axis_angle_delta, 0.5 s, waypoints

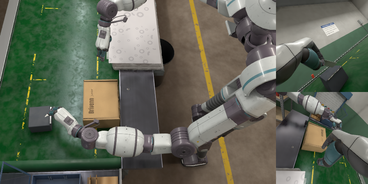R 720 -213 236, 0 -3 -100, 32 95 -3, 30, tips 21 23 153, 22 93 155, 8 55 93. L 980 117 163, 66 -43 -61, -50 35 -79, 0, tips 21 -51 151, 25 -67 153, 9 -56 79. Base. Camera 692 777 1480, -10 -51 -85, -100 5 8

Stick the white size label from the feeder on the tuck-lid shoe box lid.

right position: -0.1 0.0 0.1; rotation: 0.99 0.14 -0.03 0.2; gripper: 3.1; thumb: 0.0 0.0 0.0; index: 0.0 0.1 0.0; middle: 0.0 0.0 0.0
left position: 0.0 0.0 0.0; rotation: 0.43 0.90 -0.02 0.6; thumb: 0.4 -0.6 -0.2; index: 0.1 0.8 -0.3; middle: 0.0 0.0 0.0
base: 0.0 0.0 0.0
